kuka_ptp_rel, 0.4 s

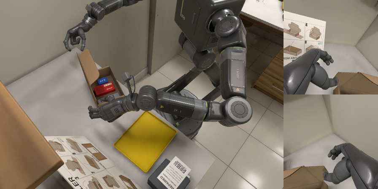R joints 58 39 -56 92 47 -40 84, 630 -104 1018, 25 77 -58, 96 -29 3, 47, tips 16 15 124, 24 78 125, 6 78 125, -10 40 66, -22 39 60. L joints 49 61 -49 100 53 -35 88, 593 265 1017, 39 -72 -57, -88 -47 0, 47, tips 15 -16 124, 24 -78 125, 6 -78 125, -10 -40 66, -21 -39 60. Torso joints 320. Base. Camera 572 712 1664, -20 -55 -81, -94 33 1

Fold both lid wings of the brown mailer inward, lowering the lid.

R: PTP_REL {A1 0.30, A2 -0.13, A3 -0.12, A4 -1.25, A5 2.76, A6 0.51, A7 -1.48}
R: GRIP(47.1)
L: GRIP(46.3)
